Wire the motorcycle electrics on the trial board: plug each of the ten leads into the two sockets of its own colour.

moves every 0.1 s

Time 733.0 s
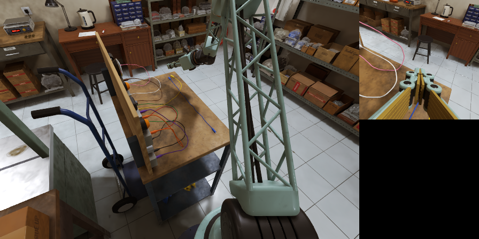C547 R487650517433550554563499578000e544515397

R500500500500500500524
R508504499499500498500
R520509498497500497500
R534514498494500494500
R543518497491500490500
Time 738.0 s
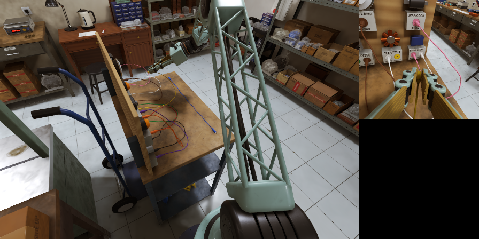C547 R458645495414551495494501600010e536530406

R456527479500481502500
R456528479500482502500
R457529478500483501500
R461528477500485501500
R467523476500488501500
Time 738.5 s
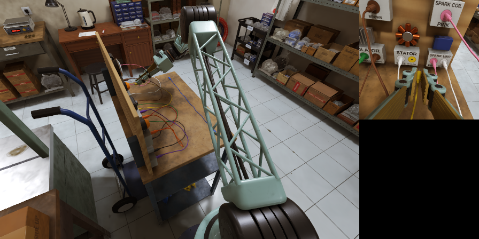C547 R437659484420551468463501593010e520553413

R475518476500491501500
R484512480500495501500
R490507485
R495503492
hold
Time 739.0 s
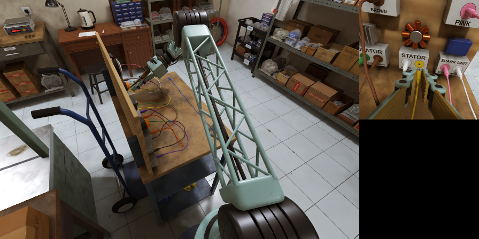C547 R428665475423550461455500589010e513556413

hold
R500500500
hold
R498500499
R496500497500499500500
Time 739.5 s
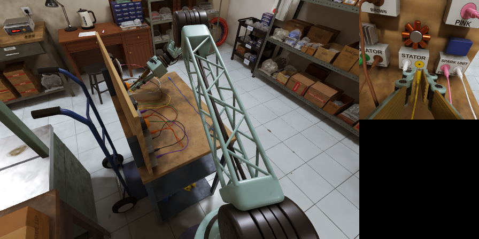C547 R428665475423550461455500589010e512556413

R493501495
R491501495
R492500496
R493499496
R494499497
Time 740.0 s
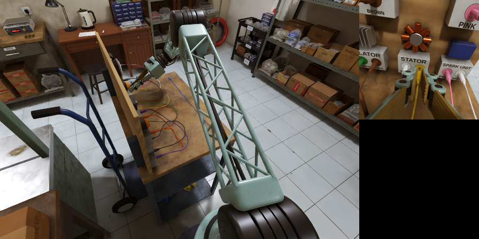C547 R424665472423550460454500589010e510555412

R495500497
R496501498
R496501498
R496500498
hold
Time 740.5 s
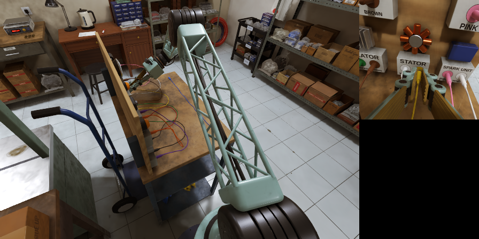C547 R422665471423550460454500589010e509555411

hold
hold
R497501498499500501500
R493501497
R491501495
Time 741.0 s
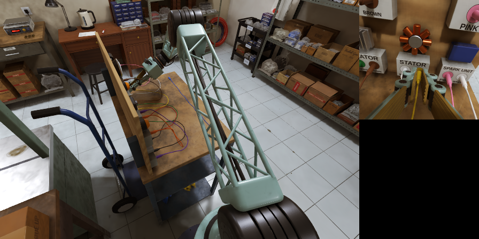C547 R421665471423550460454501589010e508555411

R490501495
R493501496
hold
R494501497499500502500
hold
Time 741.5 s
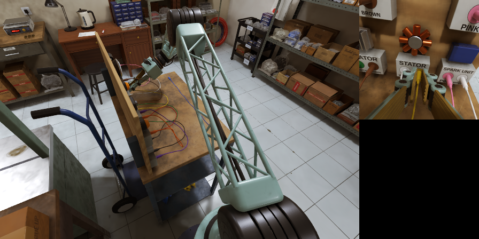C547 R420665471423550460454500589010e507554411

hold
R496500498500500501500
R498500499
R500500500500500500500
R501500500
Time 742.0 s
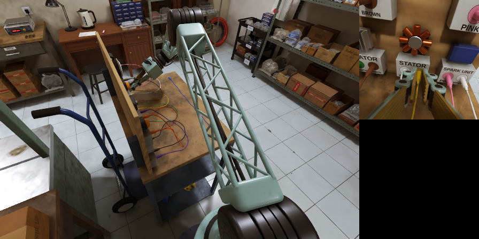C547 R421665471423550460454500589010e508554411

hold
hold
R500500500500500500513
hold
hold
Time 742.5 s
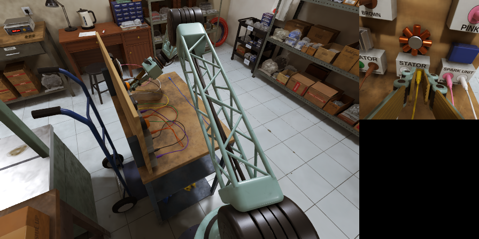C547 R421665471423550460454500589021e508554411

hold
hold
hold
R505497502
R515491507
R527483514
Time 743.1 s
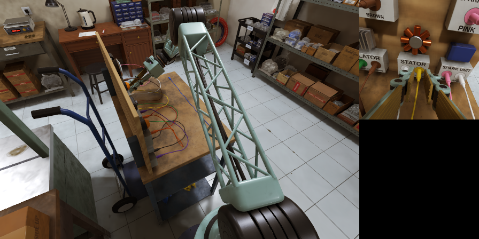C547 R423664472423550460454500589024e510553411

R536476518
R540473521
R543472522
R543473522499502500500
R543473521500507499500
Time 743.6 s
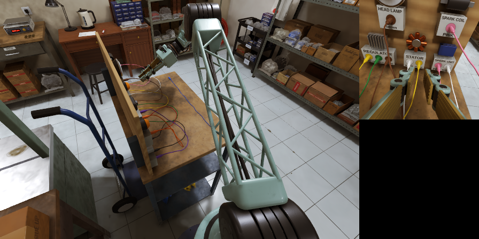C547 R446649484423551462456501590024e523551413

R543474519501512498500
R542475517501516498500
R540478516501519497500
R537479515501519496500
R535481514501519495500
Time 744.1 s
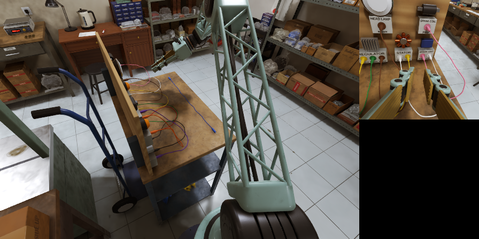C547 R467637492417554488486500599024e539529405

R535485514500519494500
R535487513500519494500
R534489513500518495500
R534493513500519495500
R534497513500519495500
